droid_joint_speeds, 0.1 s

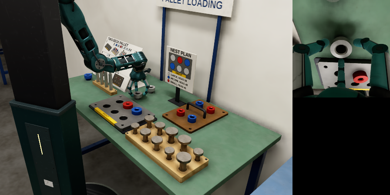R joints 32 15 74 37 -74 110, 467 -166 863, 0 0 -100, -84 -54 0, 66, tips 0 -41 153, 36 21 152, -36 21 153. Torso joints 816. Base. Camera -803 -679 1511, 84 30 -45, 35 -94 1

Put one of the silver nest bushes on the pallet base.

[0.01, 0.04, -0.17, 0.03, 0.10, -0.09, 0.55, 0.000, 0.000, 0.000, 0.000, 0.000, 0.000, 0.000, 0.000, 0.000, 0.000, 0.000, 0.000, 0.00]
